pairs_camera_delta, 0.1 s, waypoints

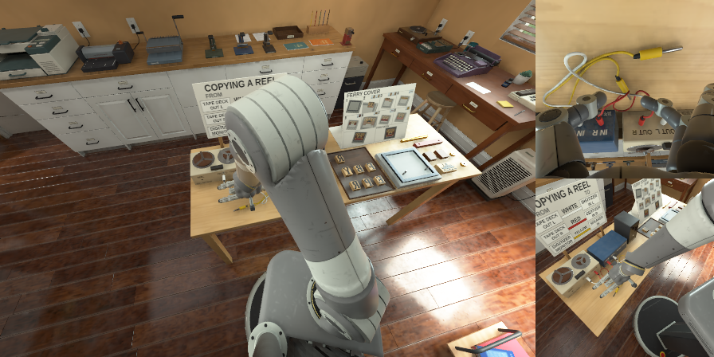R -94 60 886, -11 23 97, -98 12 -14, 55, tips 0 -42 168, 30 125 157, 0 36 166, -30 125 157. Camera 811, 0 -57 -82

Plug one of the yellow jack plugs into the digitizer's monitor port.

position x=+0 y=+1 z=+9 rotation rx=+0.0 ry=+3.5 rz=+4.2 grip=-12 thumb thumb_x=+0 thumb_y=+9 thumb_z=-11 index index_x=+0 index_y=+1 index_z=-1 middle middle_x=+0 middle_y=-3 middle_z=-5 ring ring_x=+0 ring_y=+1 ring_z=-1
